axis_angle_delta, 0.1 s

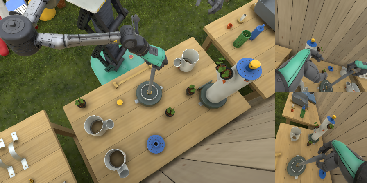R 458 -270 441, 0 -1 -100, 91 42 -1, 25, tips 15 27 125, 24 67 126, 6 67 126, -10 40 66, -21 39 59. L 542 25 535, -18 -86 -48, -98 21 -1, 46, tips 15 -16 124, 23 -77 125, 6 -77 125, -10 -40 66, -22 -39 60. Base. Camera 571 -630 1138, -16 29 -95, 88 48 0

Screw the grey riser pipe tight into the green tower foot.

right position: 0.2 -0.3 0.0; rotation: 0.02 0.01 1.00 22.0; gripper: 2.6; thumb: 0.0 0.0 0.0; index: 0.0 0.0 0.0; middle: 0.0 0.1 0.0; ring: 0.0 0.0 0.0; little: 0.0 -0.1 0.1
left position: 0.0 0.0 0.0; thumb: 0.0 0.0 0.0; index: 0.0 -0.1 0.0; middle: 0.0 -0.1 0.0; ring: 0.0 -0.1 -0.1; little: 0.0 0.0 0.0
base: 0.0 0.0 0.0
